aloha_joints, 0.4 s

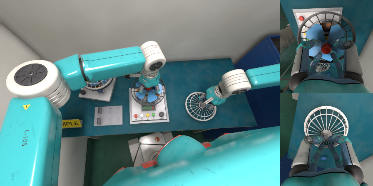R joints 42 67 -74 135 56 -78 107, 267 -272 82, 0 0 -100, 88 -47 0, 19, tips 0 -16 123, 16 0 123, 0 16 123, -16 0 123. L joints 82 20 -82 91 83 -80 -63, 395 -8 162, 0 0 -100, 87 50 0, 39, tips 0 26 123, 26 0 123, 0 -26 123, -26 0 123. Torso joints 519. Base. Camera 168 91 694, 37 -9 -93, -29 -96 -2
[1.434, 0.341, -1.437, 1.580, 1.443, -1.398, -1.098, 0.31, 0.000, 0.026, 0.123, 0.026, 0.000, 0.123, 0.000, -0.026, 0.123, -0.026, 0.000, 0.123, 0.734, 1.173, -1.293, 2.355, 0.980, -1.356, 1.870, 0.15, 0.000, -0.016, 0.123, 0.016, 0.000, 0.123, 0.000, 0.016, 0.123, -0.016, 0.000, 0.123, 0.519, 0.000, 0.000, 0.000]

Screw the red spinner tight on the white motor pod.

[1.401, 0.337, -1.396, 1.579, 1.411, -1.436, -0.237, 0.31, 0.000, 0.027, 0.122, 0.026, 0.000, 0.122, 0.000, -0.026, 0.122, -0.026, 0.000, 0.123, 0.735, 1.174, -1.292, 2.356, 0.981, -1.356, 1.870, 0.15, 0.000, -0.016, 0.123, 0.017, 0.000, 0.123, 0.000, 0.016, 0.123, -0.017, 0.000, 0.123, 0.519, 0.000, 0.000, 0.001]
